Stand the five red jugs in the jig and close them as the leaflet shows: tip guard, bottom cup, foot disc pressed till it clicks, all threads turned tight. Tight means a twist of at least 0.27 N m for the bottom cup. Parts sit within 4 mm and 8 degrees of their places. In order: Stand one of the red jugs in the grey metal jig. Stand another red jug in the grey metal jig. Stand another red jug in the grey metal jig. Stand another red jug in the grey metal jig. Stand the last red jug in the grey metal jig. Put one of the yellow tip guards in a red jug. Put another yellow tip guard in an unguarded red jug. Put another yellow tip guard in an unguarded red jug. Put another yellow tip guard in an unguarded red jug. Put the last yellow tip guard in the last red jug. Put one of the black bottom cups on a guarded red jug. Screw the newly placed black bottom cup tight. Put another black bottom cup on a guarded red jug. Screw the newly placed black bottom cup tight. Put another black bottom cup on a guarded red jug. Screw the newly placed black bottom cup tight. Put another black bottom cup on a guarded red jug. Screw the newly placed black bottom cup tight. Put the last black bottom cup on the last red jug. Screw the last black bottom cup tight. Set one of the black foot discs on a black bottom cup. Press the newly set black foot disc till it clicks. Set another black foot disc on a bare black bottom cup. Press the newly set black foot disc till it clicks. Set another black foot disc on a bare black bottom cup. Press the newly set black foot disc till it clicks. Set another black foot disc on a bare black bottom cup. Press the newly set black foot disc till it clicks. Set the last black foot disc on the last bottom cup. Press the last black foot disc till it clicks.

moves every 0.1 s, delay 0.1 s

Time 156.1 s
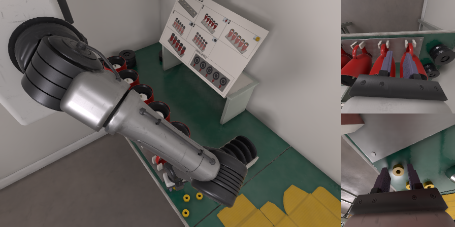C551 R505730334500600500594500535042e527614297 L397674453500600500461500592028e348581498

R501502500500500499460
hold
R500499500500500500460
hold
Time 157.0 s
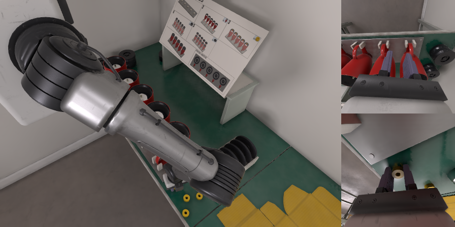C551 R505731334500600500594500535026e527615298 L397674453500600500461500592028e348581498

R504468504 L500500500
R507451508
R510440511e517462485
R510437512e516459485
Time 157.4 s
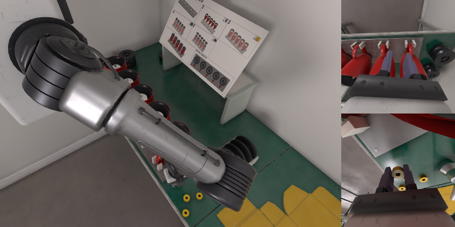C551 R507718336500600500594500535026e531606293 L397674453500600500461500592028e347581498

R508436514e513461487
R507437517e510465489
R503443525e510473498
R499451533e511482511
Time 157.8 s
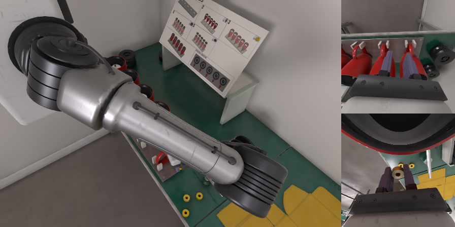C551 R511687343500600500594500535026e537587287 L397674453500600500461500592028e348581498

R494465543e513493528
R490479551e512504544
R488497551e509513550
R490511545e504517547
